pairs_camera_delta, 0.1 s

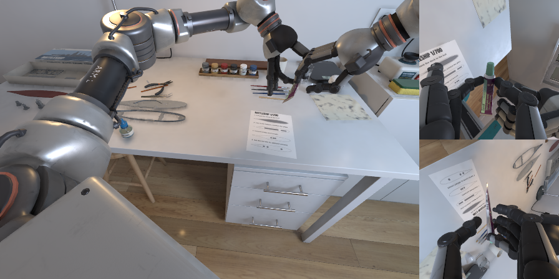R 251 -151 472, -51 30 81, -68 -71 -17, 27, tips 0 -23 145, 23 21 146, 0 21 146, -23 21 146. L 255 -180 530, 58 78 22, 58 -21 -79, 16, tips 0 18 145, 23 -87 141, 0 -16 146, -23 -87 141. Camera 425, 0 -70 -71

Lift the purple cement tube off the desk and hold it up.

R: position x=-10 y=+6 z=+18 rotation rx=+0.3 ry=+0.6 rz=-0.4 grip=-9 thumb thumb_x=+0 thumb_y=+5 thumb_z=+0 index index_x=+0 index_y=-5 index_z=+0 middle middle_x=+0 middle_y=-5 middle_z=+0 ring ring_x=+0 ring_y=-5 ring_z=+0 | L: position x=+0 y=+0 z=+0 grip=-15 thumb thumb_x=+0 thumb_y=-10 thumb_z=-4 index index_x=+0 index_y=+0 index_z=+0 middle middle_x=+0 middle_y=+15 middle_z=-6 ring ring_x=+0 ring_y=+0 ring_z=+0
